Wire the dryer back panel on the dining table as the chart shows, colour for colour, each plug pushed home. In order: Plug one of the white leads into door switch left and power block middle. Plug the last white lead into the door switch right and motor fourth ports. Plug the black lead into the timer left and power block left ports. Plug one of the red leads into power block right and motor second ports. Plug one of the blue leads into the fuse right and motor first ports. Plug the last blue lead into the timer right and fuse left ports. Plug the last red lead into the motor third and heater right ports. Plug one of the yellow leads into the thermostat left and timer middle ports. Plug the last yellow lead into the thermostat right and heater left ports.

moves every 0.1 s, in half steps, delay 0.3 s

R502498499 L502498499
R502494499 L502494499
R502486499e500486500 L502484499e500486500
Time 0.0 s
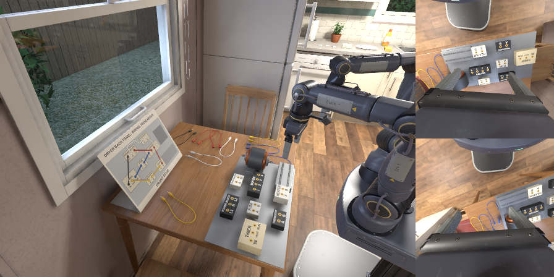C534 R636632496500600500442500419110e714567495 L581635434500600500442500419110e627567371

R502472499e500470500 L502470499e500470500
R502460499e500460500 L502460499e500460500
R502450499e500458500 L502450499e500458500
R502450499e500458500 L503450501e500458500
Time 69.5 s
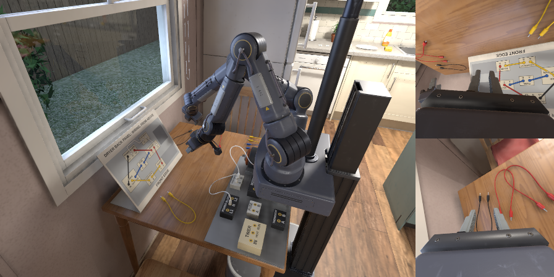C534 R479676556502581559579535450040e530576495 L481667473455580540433500425019e533546444

R492558550507490467500
R499550536504492481500
R502536522502496492500
R503518508
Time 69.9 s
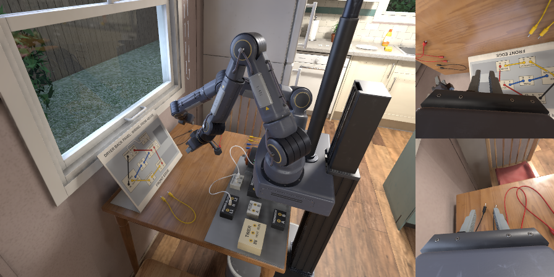C534 R473687570522571567592508461040e521601507 L481667473455580540433500425019e533546444

hold
R502498499
hold
R500500500501500502491
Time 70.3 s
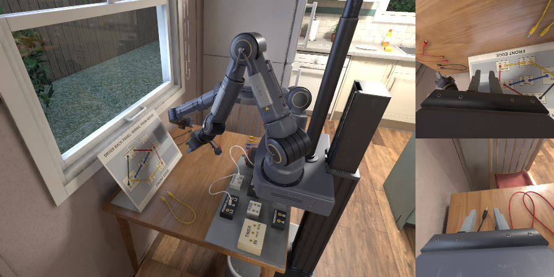C534 R473695575527567569593499464040e520614513 L482667473455580540433500425019e533546444

R501506502
R503516505
R504528510500502500500
R505534511
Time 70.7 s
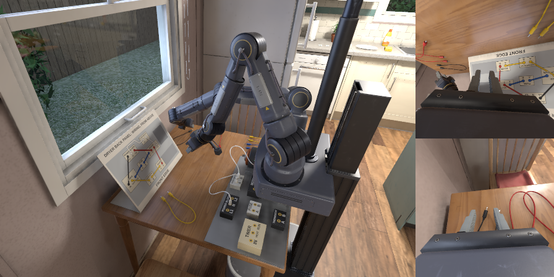C534 R473696575526567569593500464040e520614512 L482667473455580540433500425019e533546444

R506534510
R504528507
R503518505
R502510503
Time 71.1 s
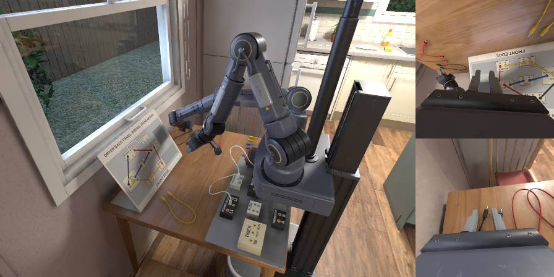C534 R474701577527567569593500463031e521620515 L481667473455580540433500425019e533546444

R501504502
hold
hold
R503498498500502500468
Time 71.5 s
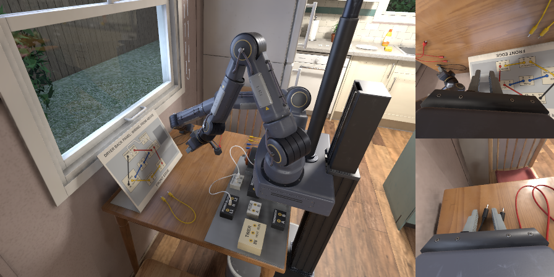C534 R474706578527567569593500463031e521625517 L482667473455580540433500425019e533546444

hold
hold
hold
hold
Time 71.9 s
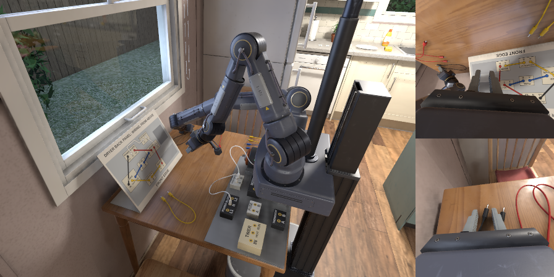C534 R474706578528567569593500463031e521626517 L482667473455580540433500425019e533546444

hold
hold
hold
hold
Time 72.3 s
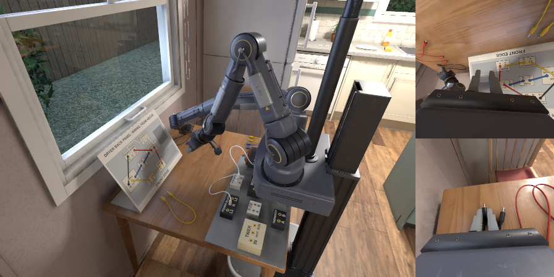C534 R474706578528567569593500463010e521626517 L482667473455580540433500425019e533546444

hold
R502486499
R502472499
R502448499499500503500
R503426498499502506500
R502408496497506514500e502402480
R502398496494510525500e509388480
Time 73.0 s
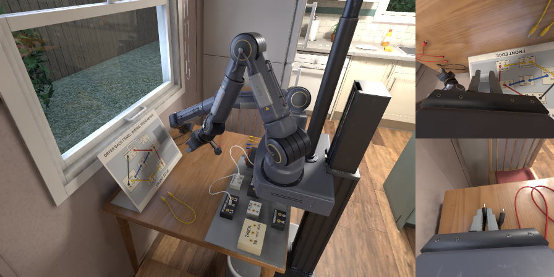C534 R474704578528567569593500463010e521623516 L481667473455580540433500425019e533546444

R501394494493514533500
R501392494489518538500
R500392496488520541500
R500392496487520539500
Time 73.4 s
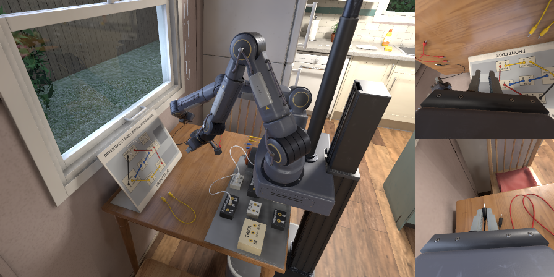C534 R474682578521573565590513458010e523594511 L481667473455580540433500425019e533546444

R498390494486522537500
R500392493483522537500
R501392490482524535500
R502390492480524536500 L501498502
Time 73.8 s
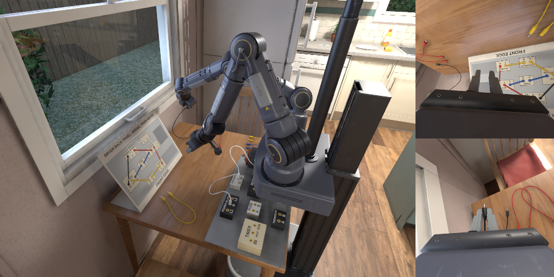C534 R473661577508582557577531445010e530575512 L481667473455580540433500425019e533546444

R502390489479524535500 L501496516500502500500
R504390488478524533500e556450514 L499492536500506500540
R506390487476524529500 L496484564500510500500
R506390487476524529500 L493478590500514500500
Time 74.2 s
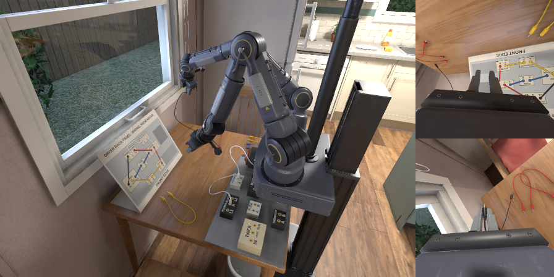C534 R473634575491590544553541426010e547554517 L481667473455580540433500425019e533546445

R508392486475524528500 L492476602500514500500
R510390482472526527500 L490476608500516500500
R512392481471526525500 L492476607500516500500
R512392481470524524500 L491476605501516502500
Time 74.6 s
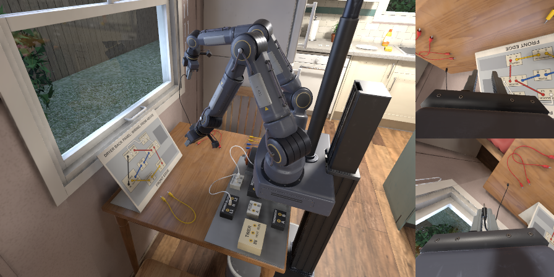C534 R474613573478592532531537413010e556547520 L480664487458580543428500430039e533546445

R513392480469524522500 L494476606501516502500
R513396480468524520500 L493476609502516499500
R510418482475518516500 L490474608502516499500
R507444488483512511500 L488476605501516502500
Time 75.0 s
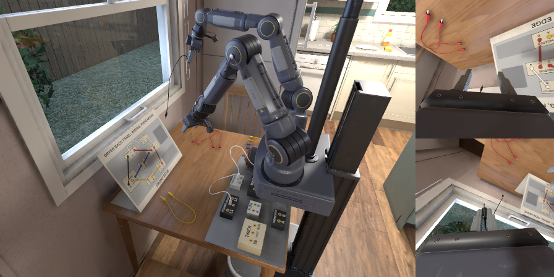C534 R476586568463592515505518402010e568541525 L477659513464580548420499441059e526551446

R503472493492506505500 L492476602501516502500
L494476599502516499500
L494482577502512499500
L497488552501508502500
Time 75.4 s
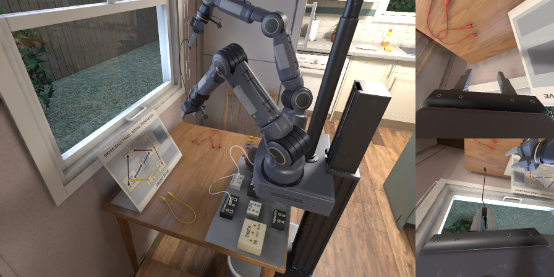C534 R478571566455589505492501400010e571540527 L475654535469580551414500449059e518558448

L501492523501504502500
hold
L501498497
hold
